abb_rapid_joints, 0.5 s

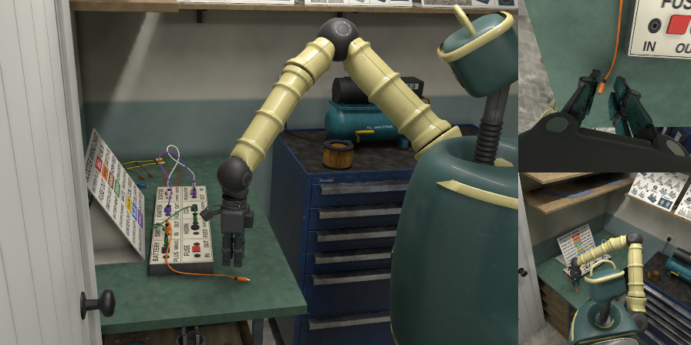R joints 131 10 49 115 -57 -50 57, 593 77 76, 0 0 -100, 34 -94 0, 26. Torso joints 594. Base. Camera 31 1132 813, 39 -84 -38, -90 -44 4
MoveAbsJ [130.7,10.3,48.7,114.5,-57.1,-49.9,56.8], vmax, fine, tool0;
g_MoveTo 25.8;
Set_torso [594.5];
Set_base [0.0,0.0,0.0];

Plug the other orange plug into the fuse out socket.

MoveAbsJ [130.2,9.5,47.5,114.5,-57.5,-48.4,58.4], vmax, fine, tool0;
